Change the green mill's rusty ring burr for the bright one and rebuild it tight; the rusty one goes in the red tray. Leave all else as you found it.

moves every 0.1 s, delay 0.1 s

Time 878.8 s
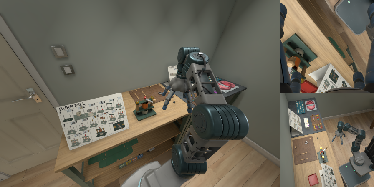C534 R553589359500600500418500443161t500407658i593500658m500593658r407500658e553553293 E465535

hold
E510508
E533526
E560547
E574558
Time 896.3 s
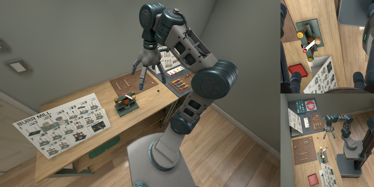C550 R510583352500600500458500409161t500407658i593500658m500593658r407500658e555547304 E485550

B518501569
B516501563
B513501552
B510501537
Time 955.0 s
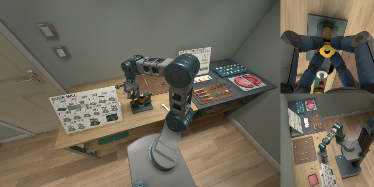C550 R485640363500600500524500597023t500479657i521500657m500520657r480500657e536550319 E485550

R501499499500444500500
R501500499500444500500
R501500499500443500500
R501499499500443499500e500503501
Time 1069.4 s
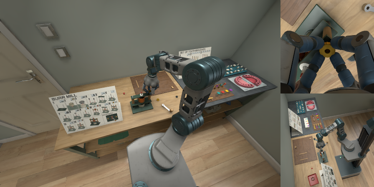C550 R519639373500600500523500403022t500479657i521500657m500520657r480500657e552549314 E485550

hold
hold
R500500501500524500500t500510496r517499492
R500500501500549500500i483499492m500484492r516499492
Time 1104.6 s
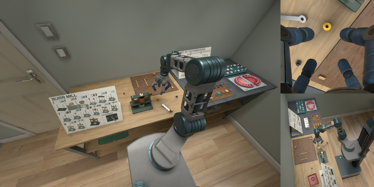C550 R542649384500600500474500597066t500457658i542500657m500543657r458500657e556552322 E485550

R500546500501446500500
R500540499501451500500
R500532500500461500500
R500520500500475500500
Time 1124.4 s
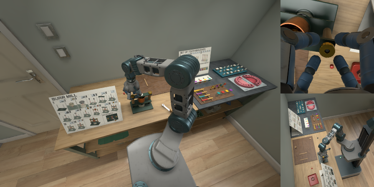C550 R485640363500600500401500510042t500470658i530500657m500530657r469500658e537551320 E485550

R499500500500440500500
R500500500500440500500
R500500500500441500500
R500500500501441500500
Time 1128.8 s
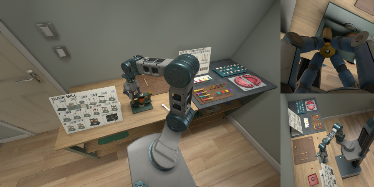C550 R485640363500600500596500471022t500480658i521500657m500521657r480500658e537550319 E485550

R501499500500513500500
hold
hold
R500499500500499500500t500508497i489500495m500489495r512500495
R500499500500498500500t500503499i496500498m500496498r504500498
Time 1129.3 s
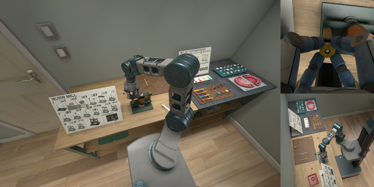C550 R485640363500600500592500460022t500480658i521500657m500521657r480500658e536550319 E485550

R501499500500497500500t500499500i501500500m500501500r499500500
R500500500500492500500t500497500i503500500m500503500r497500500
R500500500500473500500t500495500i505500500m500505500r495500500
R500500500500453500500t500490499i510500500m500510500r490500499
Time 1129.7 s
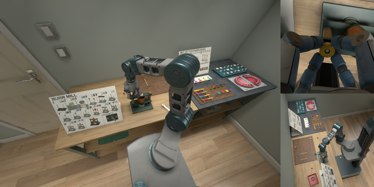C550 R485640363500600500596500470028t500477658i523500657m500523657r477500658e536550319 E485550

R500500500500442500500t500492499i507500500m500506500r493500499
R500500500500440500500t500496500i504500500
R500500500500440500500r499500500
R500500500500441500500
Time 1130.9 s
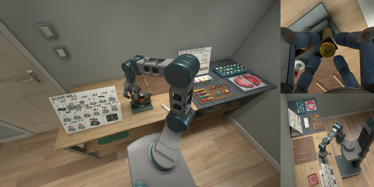C550 R485640363500600500444500583042t500469658i531500658m500530657r469500657e537551319 E485550

R499500500500441500500
R500500500500441500500
R501499500500441500500
R500500500500440500500
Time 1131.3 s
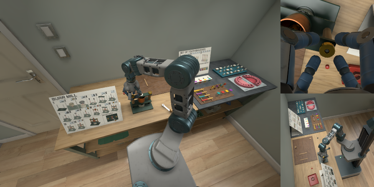C550 R485640363500600500400500500042t500469658i531500658m500530657r469500657e537551320 E485550

R499500500501440500500
R500500500501441500500
R500499500500441500500
R500500500500441500500
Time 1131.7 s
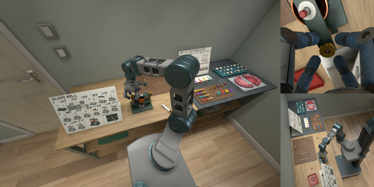C550 R485640363500600500428500430042t500469658i531500658m500530657r469500657e537551319 E485550

R500500500500440500500
R500500500500440500500
R500500500500441500500
R500500500501445500500
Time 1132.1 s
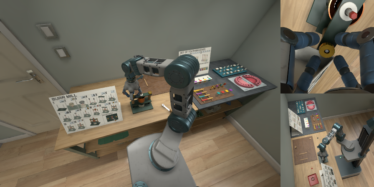C550 R485640363500600500507500400042t500469658i531500658m500530657r469500657e536551320 E485550

R500500500501465500500
R500500500500486500500
R500500500
hold
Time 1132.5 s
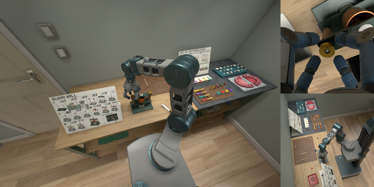C550 R485640363500600500557500418042t500469658i531500658m500530657r469500657e537551320 E485550

Rt500507500i494500500m500495500r506500500
R500500500500502500500t500513500i488500500m500489500r512500500
R500500500500503500500t500513499i488500500m500489500r512500500e503505499
R500500500500504500500t500507499i494500500m500493500r505500500e502503499
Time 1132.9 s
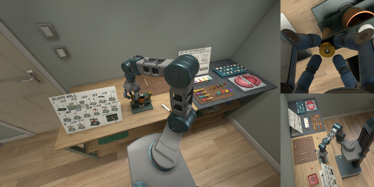C550 R485640363500600500556500417027t500478658i523500658m500524657r477500658e537552319 E485550

R501500499500508500500t500503499i498500499m500498499
R500501500500527500500t500507497i493500496m500493496r508500496
R501500500500547500500t500510495i487500493m500487493r513500493
R501500499500557500500t500512494i484500492m500484492r516500492
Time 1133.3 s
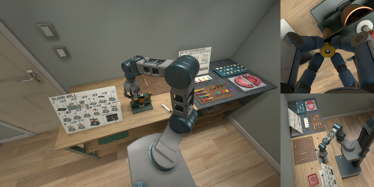C550 R485640364500600500531500405024t500479658i521500658m500522657r478500658e537552319 E485550

R500500499500559500500
R500500499500560500500
R500499500500560500500
R500499500499560500500
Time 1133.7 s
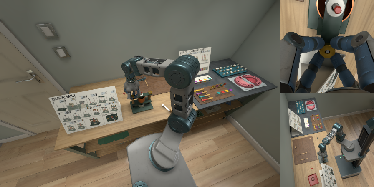C550 R485640363500600501457500410022t500480658i521500657m500522657r479500657e537551319 E485550

R500500500499559500500
R500500500500559500500e501502500
R499499500500560500500
R500499500500560500500
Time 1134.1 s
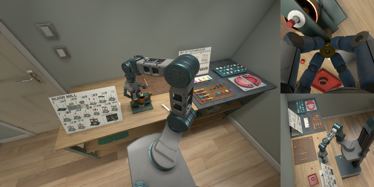C550 R485641363500600500401500485022t500480658i521500657m500522657r479500657e537552319 E485550

R499500500500560500500
R500499500500560500500
R500499500500559500500
R500500501500559500500
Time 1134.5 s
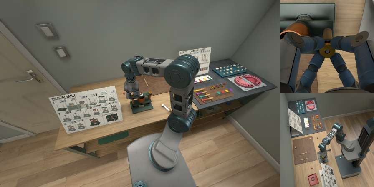C550 R485641363500600500419500558022t500480658i521500657m500522657r479500657e536551320 E485550

R500500501500560500500
R500499501500560501500
R500499501500560500500e502503500
R500500501500560500500
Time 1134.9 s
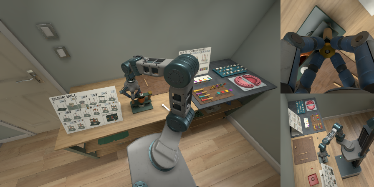C550 R485641363500600500492500600022t500480658i521500657m500521657r479500657e536551320 E485550

R501500501500560500500
R501500501500559500500
R501499500500559500500
R501499500500560500500
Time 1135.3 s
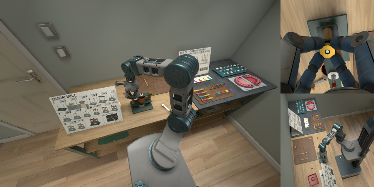C550 R485641363500600500578500563022t500480658i521500657m500521657r479500657e536551320 E485550

R501500500500560500500
R501500500500560500500
R501499500500556500500
R501499500500535500500
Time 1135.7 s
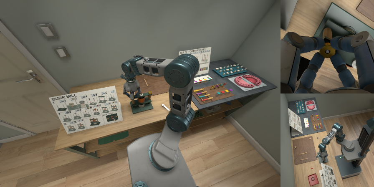C550 R485641363500600500598500480022t500480658i521500657m500521657r479500657e536550320 E485550

R501499500500513500500
hold
hold
R501499500500499499500t500508496i489500495m500489495r511500495
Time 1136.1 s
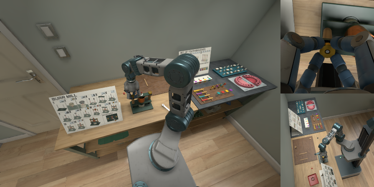C550 R485641363499600500592500460022t500480658i521500657m500521657r479500657e536550319 E485550

R501499500500498499500t500503499i496500499m500496499r504500499
R501499500500496500500t500499500i501500500m500501500r499500500
R501500500500492500500t500497500i503500500m500503500r497500500
R501500500500473500500t500495499i505500499m500505499r495500499
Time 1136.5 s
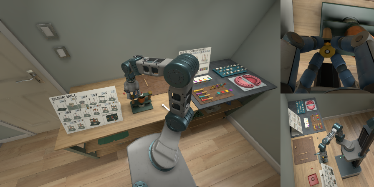C550 R485641364500600500593500464026t500478658i522500658m500523658r477500658e536550320 E485550

R500500500500453500500t500490499i509500500m500509500r491500499
R500500499500443500500i507500500m500506500r493500500
R500500499500440500500t500496500r496500500
R500500500500440500500i501500500
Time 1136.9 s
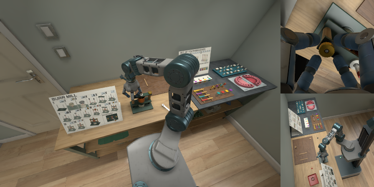C550 R485641363500600500595500530043t500468657i530500657m500530657r469500657e536550319 E485550

R500500500500441500500t500501500e502504500
R500500500500441500500
R500500500500440500500
R499500500500440500500
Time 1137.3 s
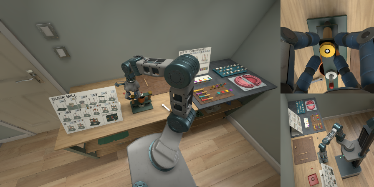C550 R485640363500600500548500588042t500469657i530500657m500530657r469500657e536551319 E485550

R499500500500441500500
R500499500500441500500
R500500500500441500500
R500500500500440500500
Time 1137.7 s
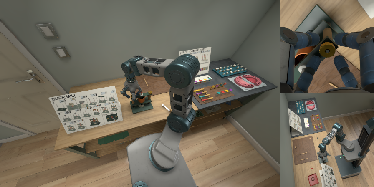C550 R485640363500600500454500589042t500469657i530500657m500530657r469500657e537551319 E485550

R500500500500440500500
R500500500500441500500
R500500500500441499500
R500500500500441499500
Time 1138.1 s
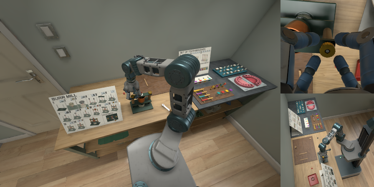C550 R485640363500600500402500522042t500469657i530500657m500530657r469500657e537551319 E485550

R500500500500441500500
R500500500500440500500
R500500500500440500500
R500500500500441500500
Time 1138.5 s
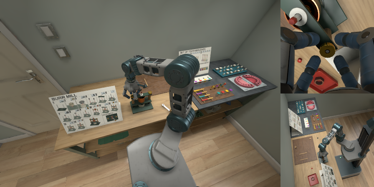C550 R485640363500600500421500439042t500469657i530500657m500530657r469500657e536551320 E485550

R500500500501441500500
R500500500501441501500e503503499
R500500500500441500500
R501500499500441500500
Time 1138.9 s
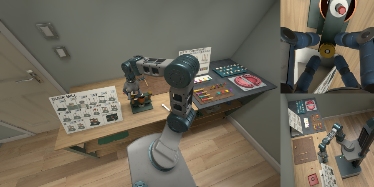C550 R485641364500600500495500400042t500469657i530500657m500530657r469500657e537552320 E485550

R499500500500444500500
R500499500500464500500
hold
R500500500
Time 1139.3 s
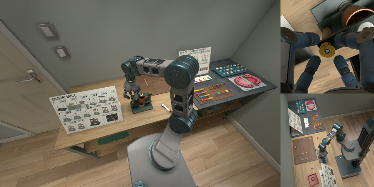C550 R485641363500600500556500417042t500469657i530500657m500530657r469500657e537552320 E485550

hold
Rt500505500i494500500m500495500r505500500
Rt500511500i488500500m500489500r511500500
Rt500512500i488500500m500489500r511500500
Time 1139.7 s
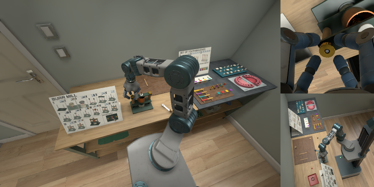C550 R485641363500600500556500417037t500472657i528500658m500528657r471500657e537552320 E485550

Rt500503500i498500500m500498500r503500500
Rt500503498i494500497m500495498r505500498
Rt500506496i490500494m500490495r509500495
R500500500500504500500i489500495
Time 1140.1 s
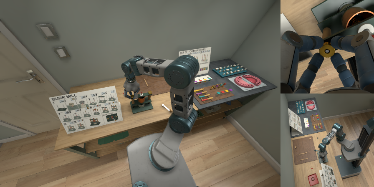C550 R485641363500600500556500417024t500479657i521500657m500521657r478500657e537552320 E485550

R500500500500524500500r509500496
R500499500500546500500
R500499500500558500500t500506497i489500495m500490495
R500499500500560500500t500507497i488500494m500489495r511500495
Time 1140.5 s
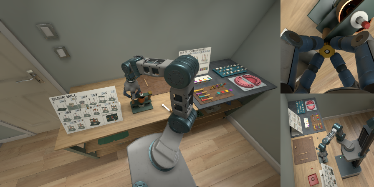C550 R485641363500600500515500401023t500479657i521500657m500521657r479500657e537552320 E485550

R500499500500560500500t500508496i486500493m500487494r512500494
R500499500500560500500r513500494e502502499
R500499500500560500500
R500499500500560500500
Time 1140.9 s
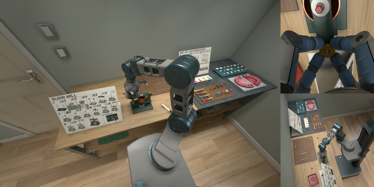C550 R485641363500600500425500433023t500479656i520500657m500521657r479500656e537552320 E485550

R500499500500560500500
R500499500500561500500
R500499500500561500500
R500499500499560500500
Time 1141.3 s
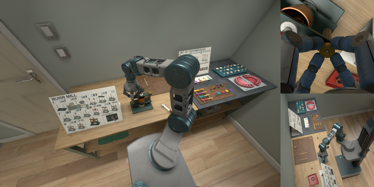C550 R485641363500600501401500516023t500479656i520500657m500521657r479500656e537551319 E485550

R500499500499560500500
R500499500500560500500
R501499500500560500500e501502500
R501499500500560500500
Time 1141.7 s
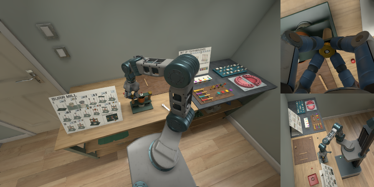C550 R485641363500600500449500586023t500479656i520500657m500521657r479500656e537551319 E485550

R501499500500560500500
R500499500499560500500
R501498500500561500500
R501499500500561500500
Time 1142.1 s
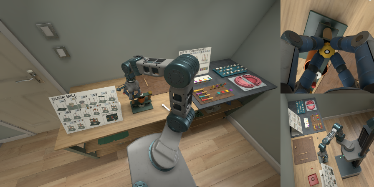C550 R485641363500600500534500594023t500479656i521500657m500521657r479500656e536551319 E485550

R501499500500561500500
R500498500500560500500
R500499500500561500500
R500499499500561500500e502502500
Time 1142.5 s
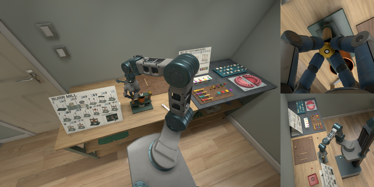C550 R485641363500600500594500534023t500479656i520500657m500521657r479500657e536550320 E485550

R500499500500561500500
R501499499500557500500
R500500500500537500500
hold
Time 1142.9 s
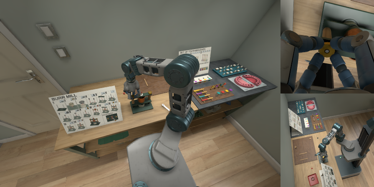C550 R485641363500600500592500462023t500479656i520500657m500521657r479500657e536551320 E485550

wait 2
R500499500500501500500t500504499i493499497m500493497r507499497
Rt500499500i499500500m500499500r499500500
R500499500t500498500i502500500m500502500r498500500
R500497499t500496500i504500500m500504500r496500500
